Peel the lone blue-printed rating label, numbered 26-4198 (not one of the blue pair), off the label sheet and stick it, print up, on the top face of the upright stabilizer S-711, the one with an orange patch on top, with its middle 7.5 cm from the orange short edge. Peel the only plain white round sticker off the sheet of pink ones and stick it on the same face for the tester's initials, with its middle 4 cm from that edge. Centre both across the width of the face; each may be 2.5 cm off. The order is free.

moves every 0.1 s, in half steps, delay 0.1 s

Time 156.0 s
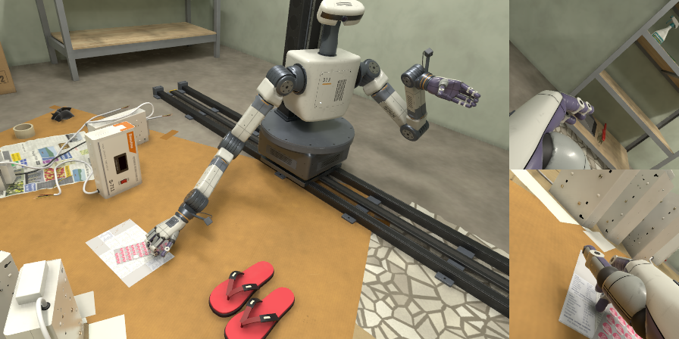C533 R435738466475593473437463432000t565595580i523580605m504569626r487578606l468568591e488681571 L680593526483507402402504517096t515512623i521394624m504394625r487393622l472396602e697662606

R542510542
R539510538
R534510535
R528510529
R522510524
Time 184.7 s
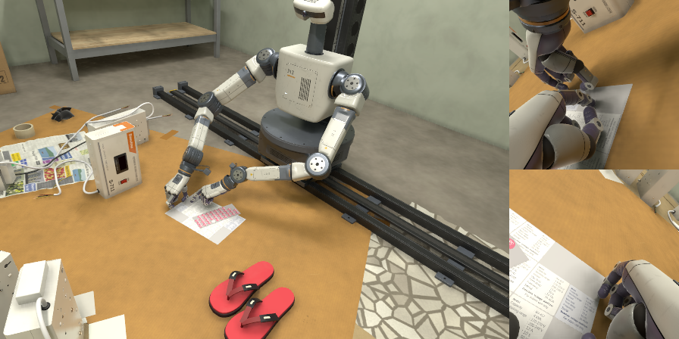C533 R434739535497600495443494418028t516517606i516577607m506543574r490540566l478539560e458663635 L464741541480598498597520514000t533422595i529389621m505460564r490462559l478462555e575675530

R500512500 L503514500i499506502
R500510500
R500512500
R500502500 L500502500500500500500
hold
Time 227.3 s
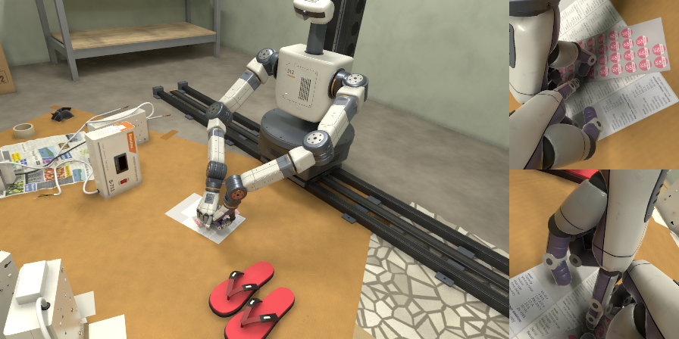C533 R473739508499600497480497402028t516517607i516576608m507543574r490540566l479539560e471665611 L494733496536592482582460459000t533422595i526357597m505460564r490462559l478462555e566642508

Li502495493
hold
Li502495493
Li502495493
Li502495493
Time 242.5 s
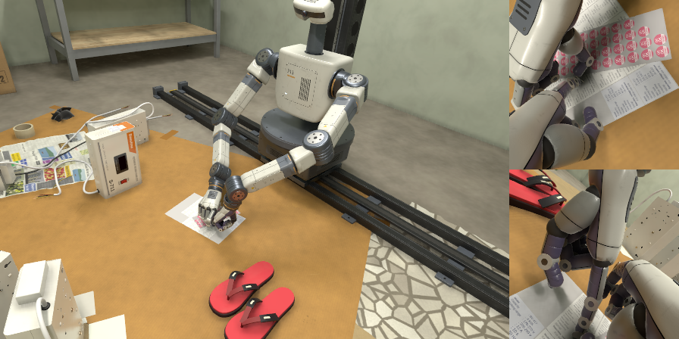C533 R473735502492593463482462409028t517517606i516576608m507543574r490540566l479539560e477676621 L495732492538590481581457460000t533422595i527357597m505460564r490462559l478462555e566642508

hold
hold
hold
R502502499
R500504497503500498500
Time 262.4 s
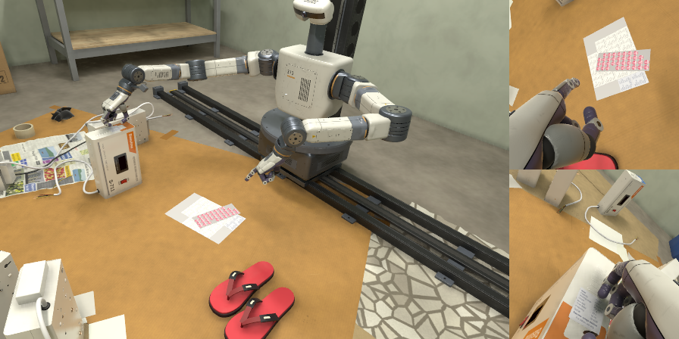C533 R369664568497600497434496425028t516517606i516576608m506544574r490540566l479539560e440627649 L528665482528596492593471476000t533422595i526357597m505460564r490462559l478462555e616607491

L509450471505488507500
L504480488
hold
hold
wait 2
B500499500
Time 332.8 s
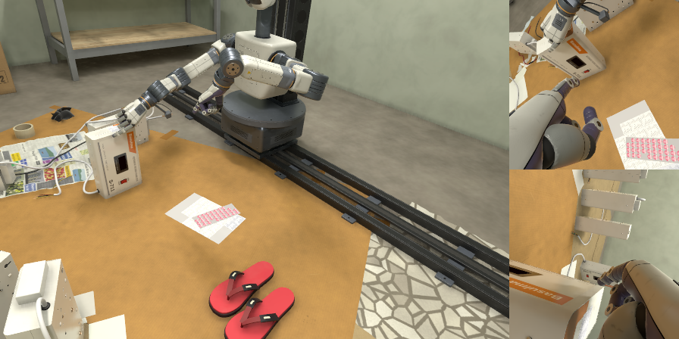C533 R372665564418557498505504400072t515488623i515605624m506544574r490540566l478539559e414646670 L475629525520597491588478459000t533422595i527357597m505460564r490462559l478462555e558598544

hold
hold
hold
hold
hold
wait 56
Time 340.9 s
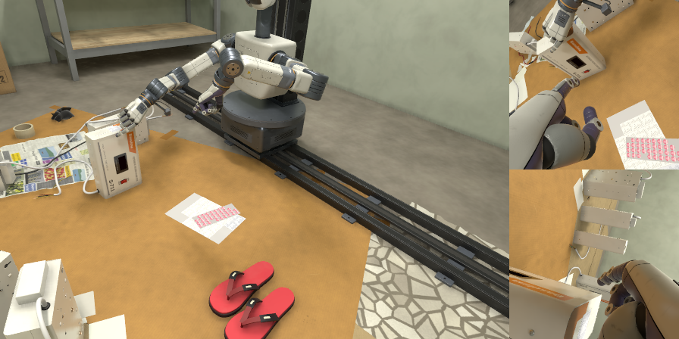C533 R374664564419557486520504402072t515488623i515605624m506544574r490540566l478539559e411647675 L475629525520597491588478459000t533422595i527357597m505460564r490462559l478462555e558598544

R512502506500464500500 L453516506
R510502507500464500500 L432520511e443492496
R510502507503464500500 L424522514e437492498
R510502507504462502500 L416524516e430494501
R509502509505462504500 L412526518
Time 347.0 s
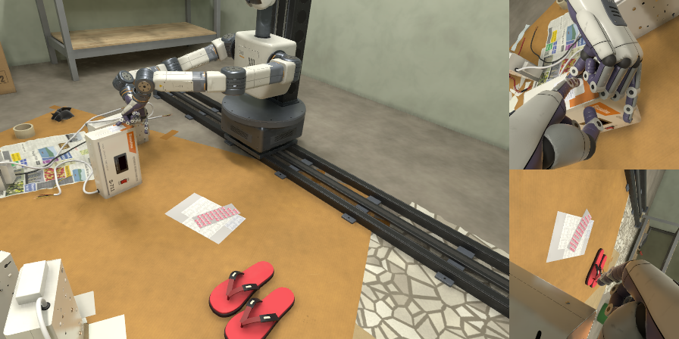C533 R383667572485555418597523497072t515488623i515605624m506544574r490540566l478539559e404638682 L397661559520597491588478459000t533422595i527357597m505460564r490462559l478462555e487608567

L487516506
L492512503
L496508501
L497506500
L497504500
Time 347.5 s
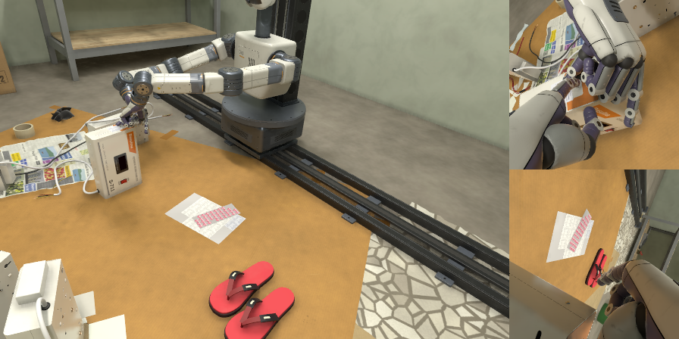C533 R383667572485555418597523497072t515488623i515605624m506544574r490540566l478539559e404638682 L395664559520597491588478459000t533422595i527357596m505460564r490462559l478462555e484610569

L499506498
hold
R498500501 L500504500
L498504501i500500501
R498500501 L497506500
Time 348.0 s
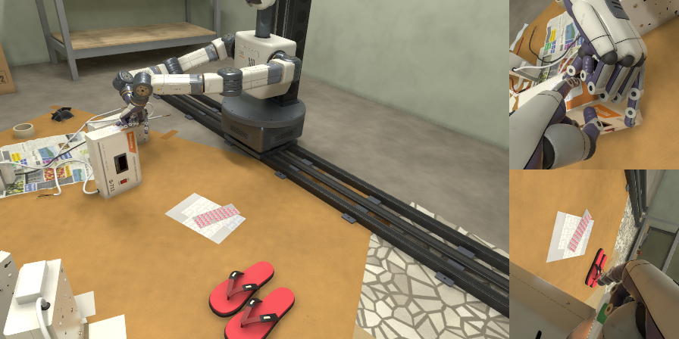C533 R383667572485555418597523497072t515488623i515605624m506544574r490540566l478539559e404638682 L395665559520598491589478459000t533422595i527356596m505460564r490462559l478462555e484610570

R497500502 Li499501502
R495500503 L500504500i499503503
R493498505 Li498499498
R492496506 Li499496495
R490496507 Li499498496
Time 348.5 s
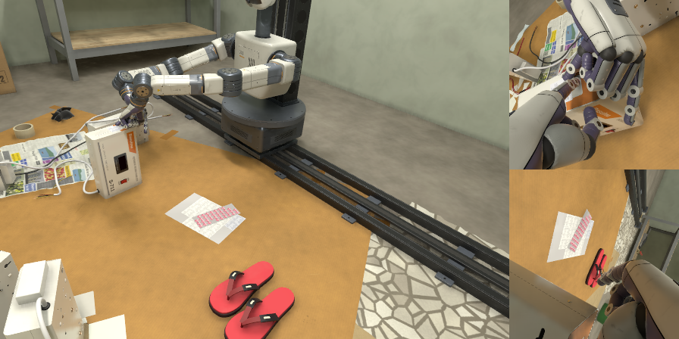C533 R382667573485555418597523497071t515488623i515605624m506544574r490540566l478539559e403637682 L394665559520598491589478459000t533422595i527356596m505460564r490462559l478462555e483611570

R490494510
R486492512 Li500501501
R486490512 Li501505506
R491492509 Li501504505
Li501504505
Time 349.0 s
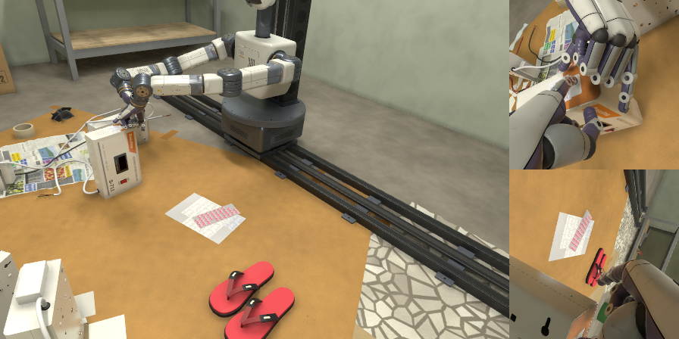C533 R379666576485554418597523497072t515488623i515605624m506544574r490540566l478539559e402636683 L394666559520598491589478459000t533422595i526355594m505460564r490462559l478462555e483611570

Li500504505
Li500505507
Li500505507
hold
Li500503503
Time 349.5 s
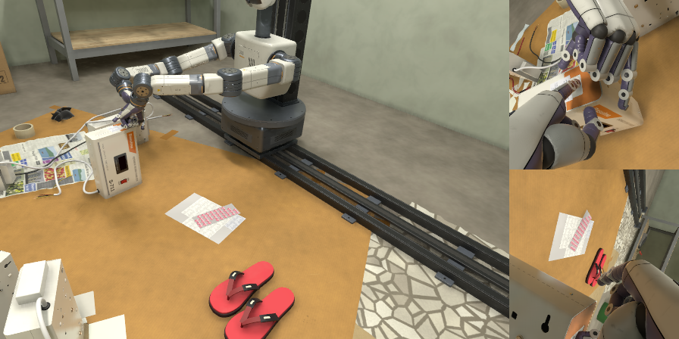C533 R379665576485555418597523497072t515488623i515605624m506544574r490540566l478539559e402636684 L394665559520598491589478459000t533422595i527358599m505460564r490462559l478462555e483611570

Li500497496
Li500495493
Li500495493
Li500496493
Li500501500
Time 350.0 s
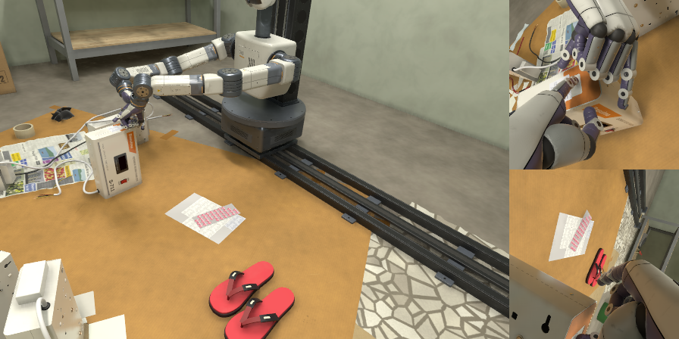C533 R379665576485555418597523497072t515488623i515605624m506544574r490540566l478539559e402636684 L394666559520598491589478459001t533422595i527354593m505460564r490462559l478462555e484611570

Li500503504
Li500504506
hold
Li500503504
Li500504505
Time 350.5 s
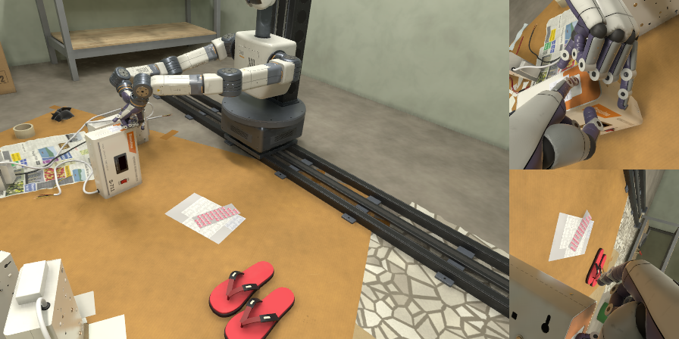C533 R379665576485555418597523497072t515488623i515605624m506544574r490540566l478539559e402636684 L394666559520598491589478459000t533422595i527355595m505460564r490462559l478462555e483611570

Li499505506
Li499505506
hold
Li500503504
Li500502502
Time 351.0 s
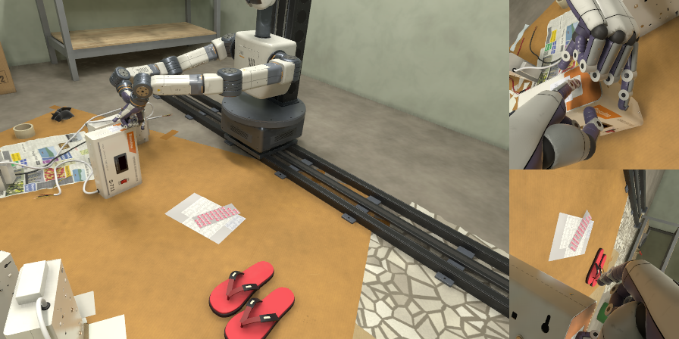C533 R379665576485555418597523497072t515488623i515605624m506544574r490540566l478539559e402636684 L394665559520598491589478459000t533422595i527358598m505460564r490462559l478462555e483611570

Li500501500
Li500495493
Li500495493
Li500495493
Li501495493
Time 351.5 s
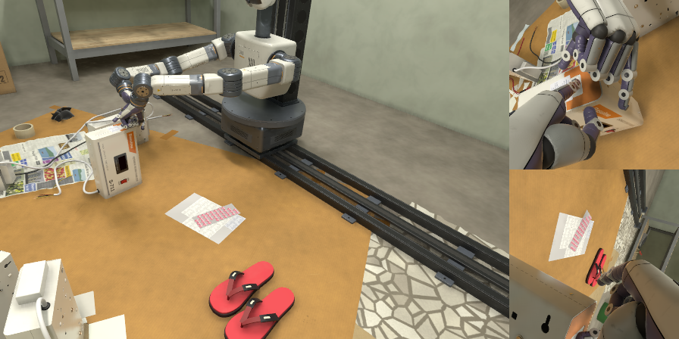C533 R379665576485555418597523497072t515488623i515605624m506544574r490540566l478539559e402636684 L394665559520598491589478459000t533422595i527356597m505460564r490462559l478462555e484611570

Li501495493
Li501495493
Li500498497
Li500503503
Li499505506
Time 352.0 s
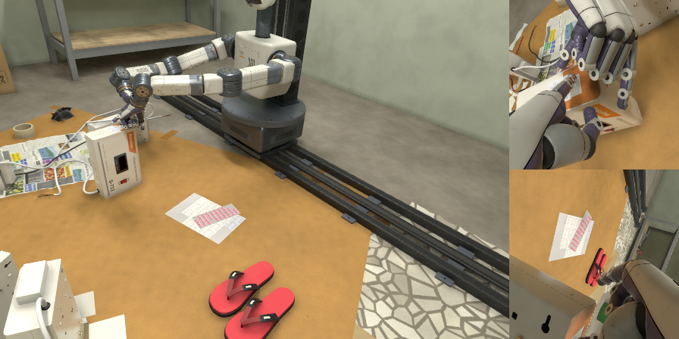C533 R379665576485555418597523497072t515488623i515605624m506544574r490540566l478539559e402636684 L394666559520597491588478459001t533422595i527352591m505460564r490462559l478462555e483611570

Li499505506
hold
Li500504505
Li500504506
Li500505507
hold
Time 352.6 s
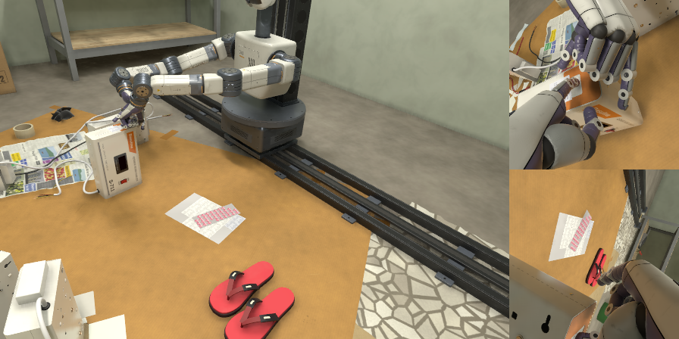C533 R379665576485555418597523497072t515488623i515605624m506544574r490540566l478539559e402636684 L394665559520598491589478459000t533422595i527356597m505460564r490462559l478462555e483611570

Li500504504
Li501498497
Li501495493
Li501495493
L500498500i500497494
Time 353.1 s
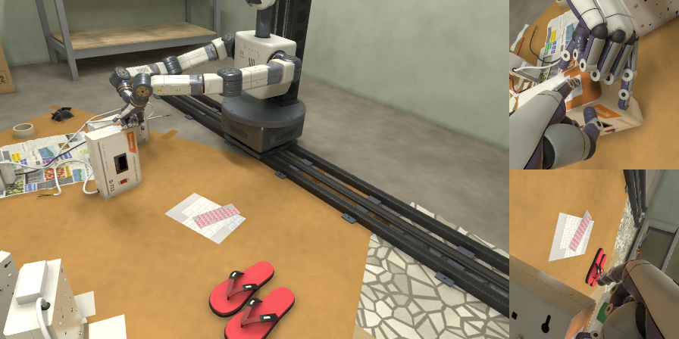C533 R379665576485555418597523497072t515488623i515605624m506544574r490540566l478539559e402636684 L394666559520598491589478459000t533422595i527355595m505460564r490462559l478462555e484611570

L500492500i500501501
L502484499i499503504
L513478494i499503505
L522478489
L528482485i500501502
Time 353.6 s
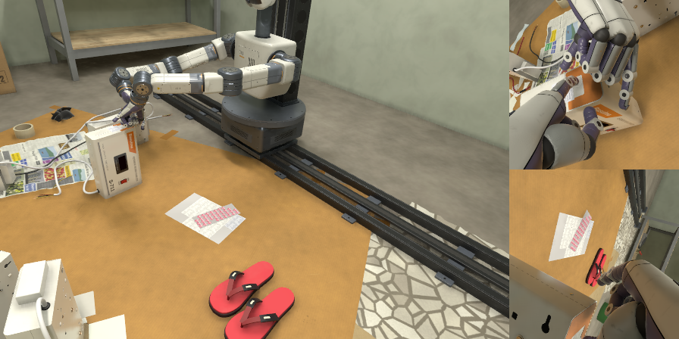C533 R379665576485555418597523497072t515488623i515605624m506544574r490540566l478539559e402636684 L395663559520597491588478459000t533422595i527355595m505460564r490462559l478462555e484609569

L524488488
L514494492
hold
hold
hold
hold
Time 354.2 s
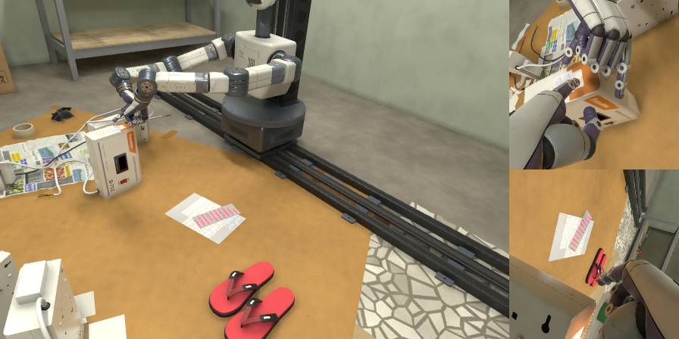C533 R379665576485555418597523497072t515488623i515605624m506544574r490540566l478539559e402636684 L400660556520597491588478459000t533422595i527356597m505460564r490462559l478462555e490608564

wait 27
R508496511 L486506505
R517492527 L473512510
R522488545 L469518515
R523482557e480508573 L475520510
R514470568 L485518506
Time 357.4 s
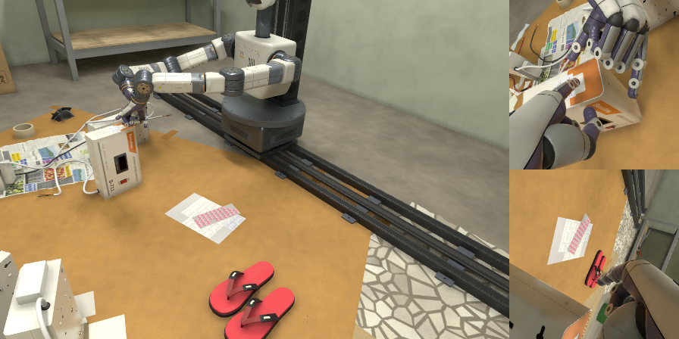C533 R382664581484555418597523497072t515488623i515605624m506544574r490540566l478539559e400639691 L396663558520597491588478459000t533422595i527356597m505460564r490462559l478462555e485609569

R504460578 L492514503
R493452581 L498508501
R487444575 L500506500
R483442566 L500506500i500499498
R483446556 L500508500i500498496
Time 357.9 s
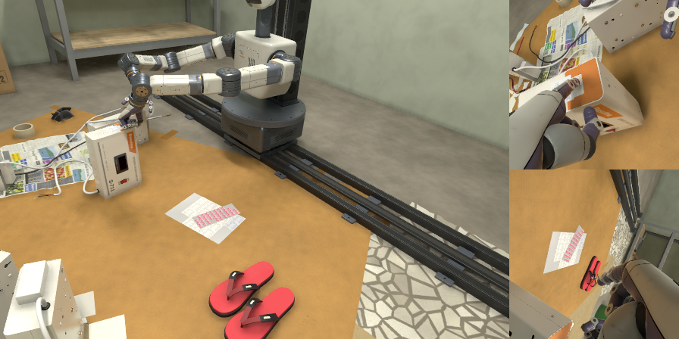C533 R382653600484554418597523496072t515488623i515605624m506544574r490540566l478539559e396637710 L394665559520598491589478459000t533422595i527356596m505460564r490462559l478462555e482611572

R484454540e492474530
R487464526 Li500501500
R493480515 L500502500i500504505
Li500505508
hold
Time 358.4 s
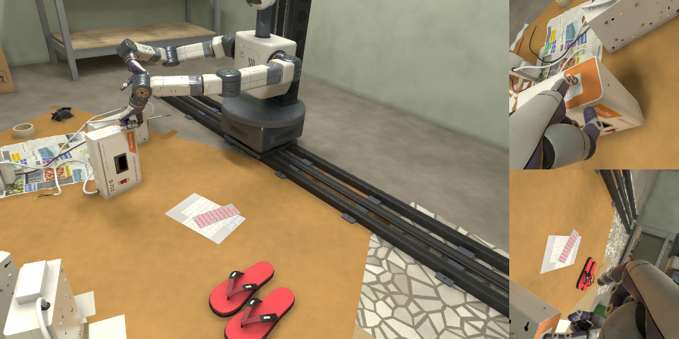C533 R379643610485555418597523497072t515488623i515605624m506544574r490540566l478539559e394632717 L393666559520598491589478459000t533422595i527355593m505460564r490462559l478462555e482612572

Li500506507
Li500508509
Li500504505
Li500503503
Li500497495
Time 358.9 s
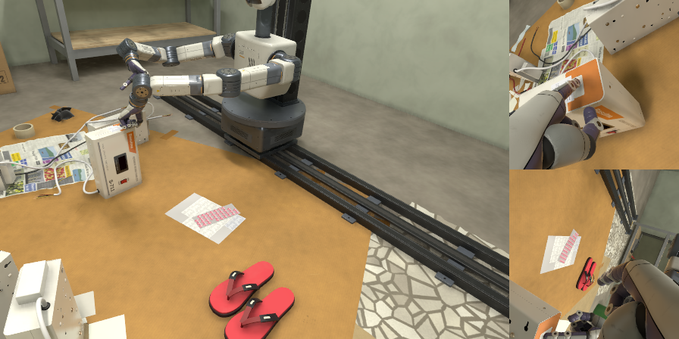C533 R379643610485555418597523497072t515488623i515605624m506544574r490540566l478539559e394632717 L393666559519598491589479459000t533422595i527357597m505460564r490462559l478462555e482612571

Li500495493
L502504499
L503490500i500495493
Re500500500 L506472498i500495493e504476495
L519450492i501497495
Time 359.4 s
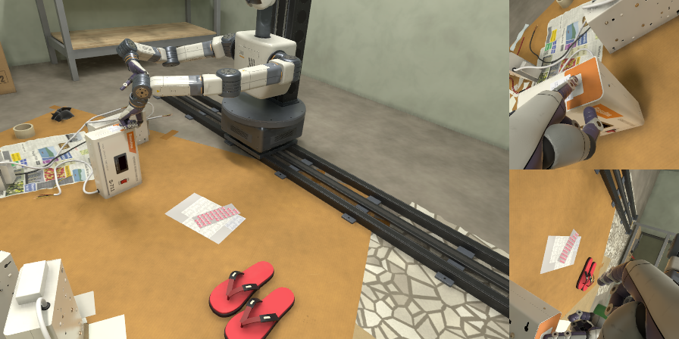C533 R379643610485555418597523497072t515488623i515605624m506544574r490540566l478539559e394632717 L393666559520598491589478459001t533422595i527353592m505460564r490462559l478462555e482611571

L535438487i500502503
L558432481i500504505
L575434474i500503504
L589438469e594462436
L593444466
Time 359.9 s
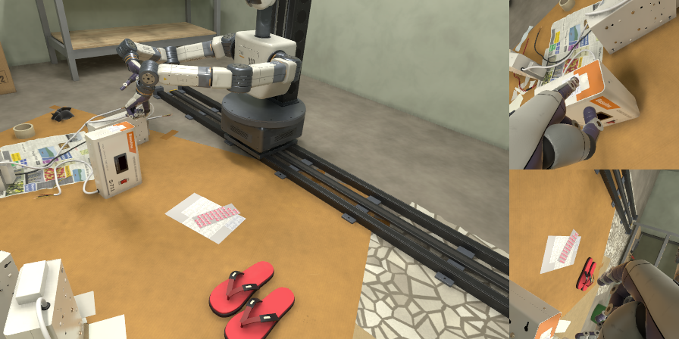C533 R379643610485555418597523497072t515488623i515605624m506544574r490540566l478539559e394632717 L404651555520597490589478459000t533422595i527356596m505460564r490462559l478462555e495602560

L592454467
L583464468
L568476472
L550484477
L525494487
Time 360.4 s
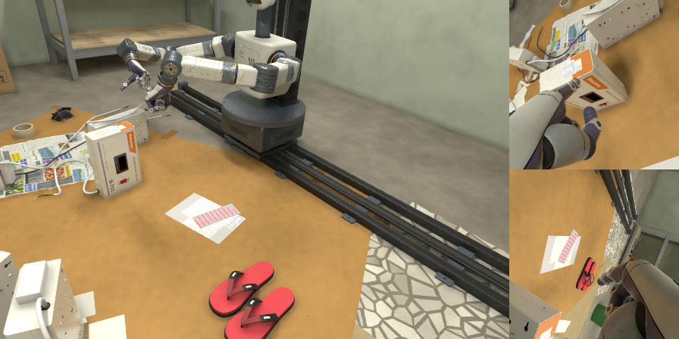C533 R379643610485554418597523497072t515488623i515605624m506544574r490540566l478539559e394632717 L426640547520598490589478459000t533422595i527356597m505460564r490462559l478462555e517597549

hold
L500500500
hold
hold
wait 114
Lt502502504i499505505m501502506r500502506l501501505
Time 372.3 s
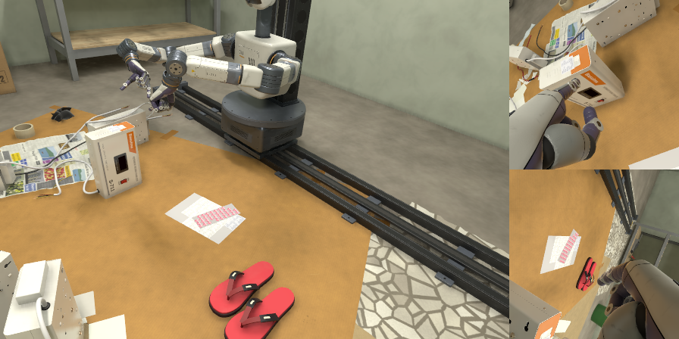C533 R379643610485555418597523497072t515488623i515605624m506544574r490540566l478539559e394632717 L429639546520597491589478459000t533422595i527356597m505460564r490462559l478462555e519597548

Lt513520516i497513513m501499510r500500510l501500508
Lt515531520i496512512m501499511r500500510l501499508
Lt516530515i497513510m500497511r499498510l498499509
Lt517534508i498513509m499496511r498497511l497498509
Lt518546502i499511507m499495511r499496511l498497509
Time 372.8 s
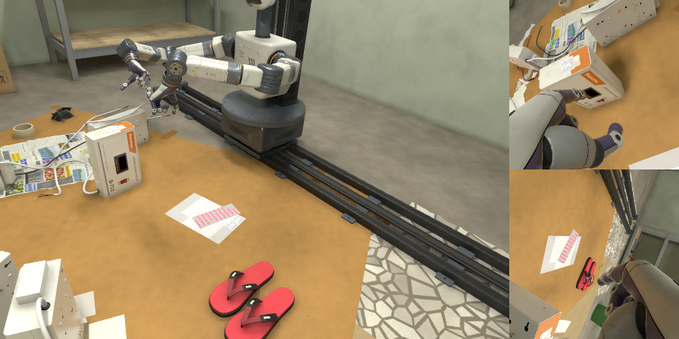C533 R379643610485555418597523497072t515488623i515605624m506544574r490540566l478539559e394632717 L429639546520597491588478459022t550454616i523374614m506459579r489462573l477463566e519597548

Lt517546496i499510506m499494511r500495511l498496509
Lt516544486m500493511r500494510l499495509
Lt515533480m500492510r500493510l500494508
Lt514521481m499491510r500492510l500493508
Lt511509486m500490509r500491509l499492508
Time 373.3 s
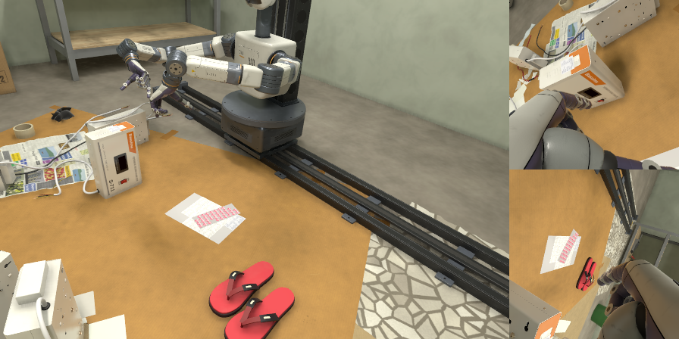C533 R379643610485555418597523497072t515488623i515605624m506544574r490540566l478539559e394632717 L429639546520597491588478459086t578518602i522387621m505448597r489453590l476455581e519597548

Lt510501490m500489509r500490509l498492507
Lt512497490m500487508r499489508l497491507
Lt511496490m500487507r499488507l497490506
Lt511496488m500486506r499487507l498489505
Lt511497485m500485505r499486506l498488504
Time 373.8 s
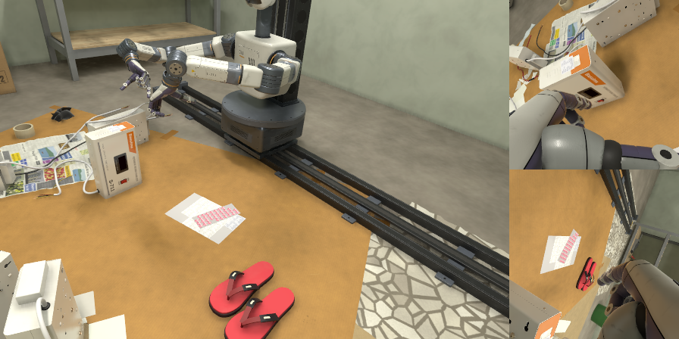C533 R379643610485555418597523497072t515488623i515605624m506544574r490540566l478539559e394632717 L429639546520597491588478459095t597518585i522387621m505429611r488436604l472441593e519597548

Lt509496488m500484504r499485504l499487503
Lt508496489m500487503r499485503l499487502
Lt507495489m500490503r499484502l499487501
Lt508494487m500493503r499484501l498487500
Lt507494485m500494503r499483499l498487499
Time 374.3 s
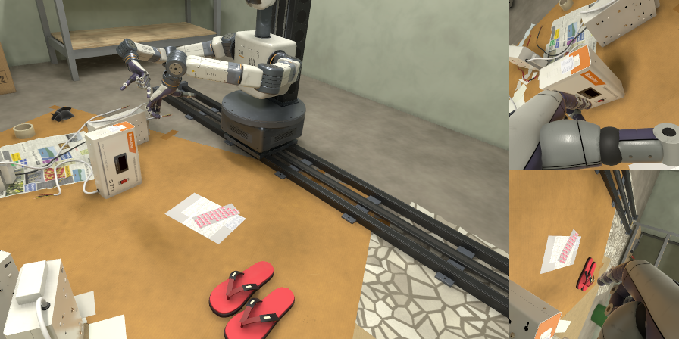C533 R379643610485555418597523497072t515488623i515605624m506544574r490540566l478539559e394632717 L429639546520597491588478459096t611511565i522387621m505408618r486411611l470420597e519597548

Lt506495485m500495503r499483498l498487498
Lt505496483m500495502r499487498l498490498
Lt504494486m500494502r500490499l498492499
Lt504493485m500494502r500493500l498494500
Lm500494502r500494500l499495500
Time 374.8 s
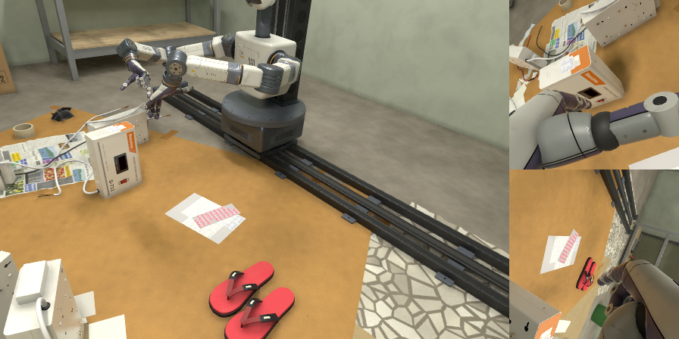C533 R379643610485555418597523497072t515488623i515605624m506544574r490540566l478539559e394632717 L429639546520597491588478459092t621500541i522387621m505398622r485389609l467402595e519597548

Lt501499494m499494501r499494500l499495500
Lm499494501r499494500l499495499
Lm500494500r500494500l499495499
Lm500494500r500494499l499495499
Lr500494499l499495499
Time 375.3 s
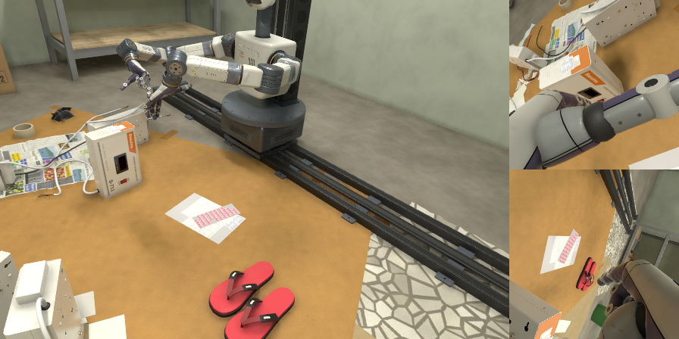C533 R379643610485555418597523497072t515488623i515605624m506544574r490540566l478539559e394632717 L429639546520597491588478459091t623493535i522387621m504388624r484378609l465393594e519597548

Lr499494498l499495498
Lr499494498l498495498
Lr499494498l498495498
Lr500494498l499495498
Lr500494497l499495497
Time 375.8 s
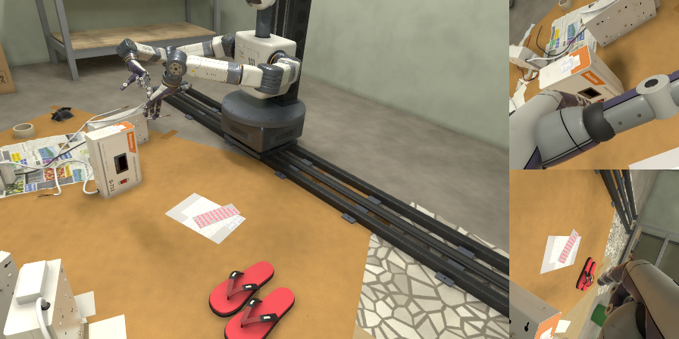C533 R379643610485555418597523497072t515488623i515605624m506544574r490540566l478539559e394632717 L429639546520597491588478459093t623494535i522387621m504385624r483368606l463384591e519597548

Lr500494496l499495495
Lr499494496l498495495
Lr499495496
Lr499495496
Lr500496497
Lr500498498
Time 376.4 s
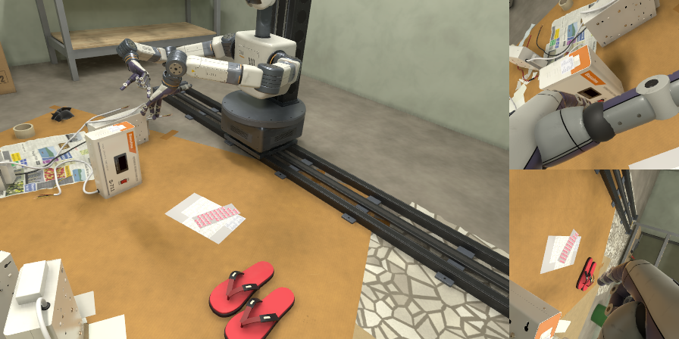C533 R379643610485555418597523497072t515488623i515605624m506544574r490540566l478539559e394632717 L429639546520597491589478459093t623494534i522387621m504385624r482357600l461377585e519597548

hold
Lr500499498
Lr500495494
hold
Lr500497496
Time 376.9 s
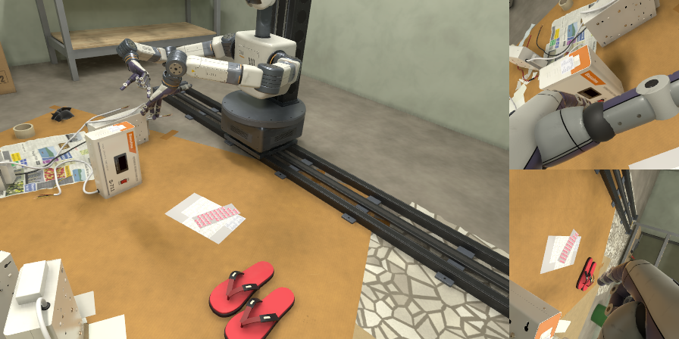C533 R379643610485555418597523497072t515488623i515605624m506544574r490540566l478539559e394632717 L429639546520597491589478459093t623494534i522387621m504385624r482356599l461377585e519597548

Lr500501500
Lr500502502
hold
Lr500501501
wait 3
L517512503498486504500e535494490
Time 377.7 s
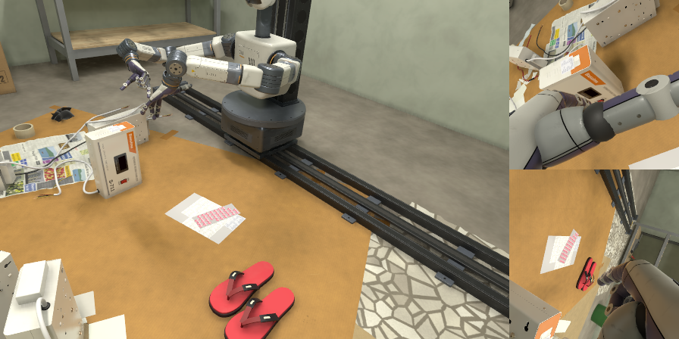C533 R379643610485555418597523497072t515488623i515605624m506544574r490540566l478539559e394632717 L429639546520597491589478459094t623495534i522387621m504385624r483355597l461377585e519597548

L533524506493472507500
L545534508493464510500
L546538509494466512500
L549544507494466512500
L552550508494466512500
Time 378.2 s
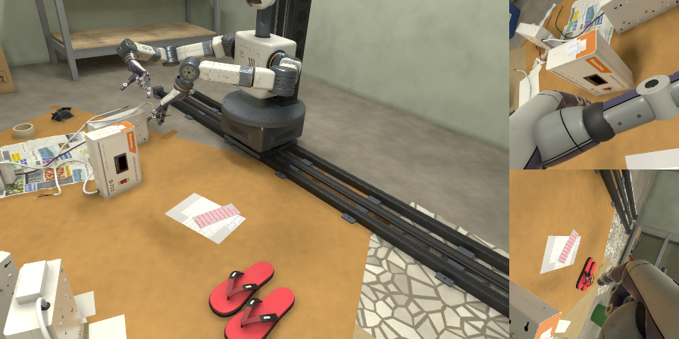C533 R379643610485555418597523497072t515488623i515605624m506544574r490540566l478539559e394632717 L437645547516598490596482480094t623495534i522387621m504385624r483355597l461377585e533597545

L550558509494466509500
L550564509494464509500
L547570511494464509500
L546574514494466512500
L542578514494466512500e534524500
